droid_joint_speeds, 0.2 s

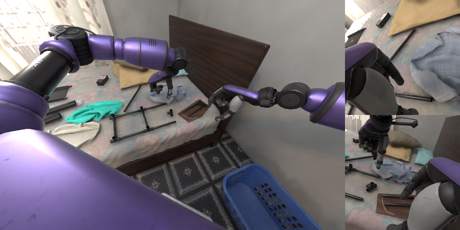R joints 110 39 -101 105 90 -25 29, 782 11 185, -14 46 -88, 72 66 23, 50, tips 26 28 218, 27 131 219, 11 76 130, -17 70 116, -37 68 105. L joints 117 35 -108 91 73 -105 137, 867 410 133, -1 -1 -100, -12 -99 1, 45, tips 26 -29 218, 27 -125 210, 11 -76 131, -17 -70 116, -37 -69 104. Torso joints 144. Camera 219 33 671, 63 29 -72, 41 -91 -1

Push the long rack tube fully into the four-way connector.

[-0.11, -0.44, -0.02, -0.36, -0.02, 0.03, 0.42, 0.79, 0.000, 0.034, 0.000, 0.001, -0.038, 0.000, 0.000, 0.000, 0.000, 0.000, 0.000, 0.000, 0.000, 0.000, 0.000, 0.04, 0.27, -0.05, -0.08, 0.00, 0.01, -0.03, 0.81, 0.000, -0.032, -0.060, 0.008, 0.038, -0.031, 0.000, 0.000, 0.000, 0.000, 0.000, 0.000, 0.000, 0.000, 0.000, -0.004]
